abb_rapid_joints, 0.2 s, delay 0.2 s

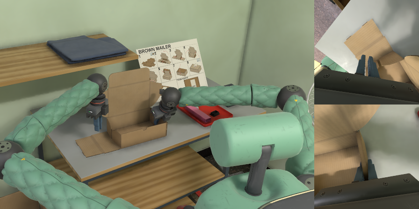R joints 100 36 -102 100 -109 67 -118, 894 -91 37, 48 7 -87, 14 -99 0, 9. L joints 97 43 -88 94 95 -96 100, 837 213 98, 0 0 -100, 74 -67 0, 9. Torso joints 457. Base. Camera -507 529 972, 80 -35 -48, -37 -93 5
T_ROB_R: MoveAbsJ [100.3,35.9,-101.6,100.0,-108.6,67.2,-118.3], vmax, fine, tool0;
T_ROB_R: g_MoveTo 9.1;
T_ROB_L: MoveAbsJ [96.8,42.5,-88.2,94.0,95.2,-95.7,99.7], vmax, fine, tool0;
T_ROB_L: g_MoveTo 9.4;
Set_torso [457.5];
Set_base [0.0,0.0,0.0];

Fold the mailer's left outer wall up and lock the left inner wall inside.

T_ROB_R: MoveAbsJ [100.4,35.9,-101.6,99.9,-108.5,67.3,-118.4], vmax, fine, tool0;
T_ROB_R: g_MoveTo 6.2;
T_ROB_L: MoveAbsJ [94.8,46.1,-88.5,95.0,93.4,-94.4,79.4], vmax, fine, tool0;
T_ROB_L: g_MoveTo 12.4;
Set_torso [455.7];
